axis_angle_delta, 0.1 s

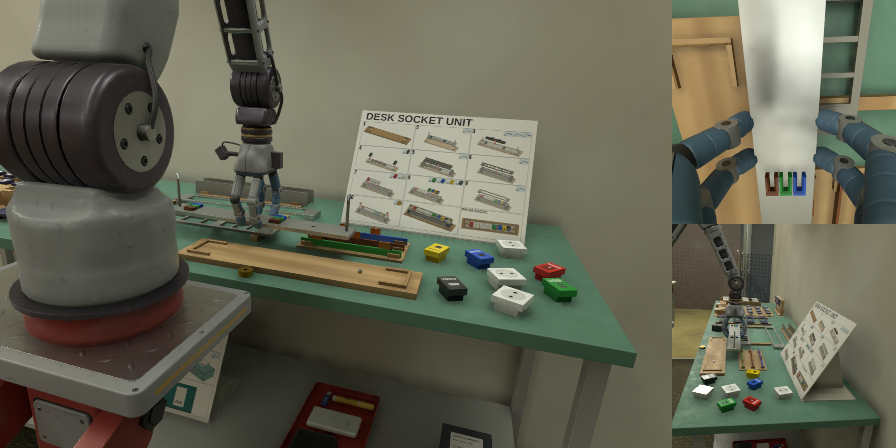R 707 27 63, 0 0 -100, 100 -1 0, 49, tips 18 -32 146, 18 33 146, -18 33 146, -18 -32 146. Base. Camera -65 -368 322, 91 27 -30, 30 -95 4

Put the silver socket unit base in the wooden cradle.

position: -3.7 -5.2 0.1; rotation: -0.69 -0.16 0.70 0.7; gripper: 3.4; thumb: 0.0 2.9 -1.1; index: 0.0 -4.2 -1.7; middle: 0.0 -4.2 -1.7; ring: 0.0 4.0 -1.6
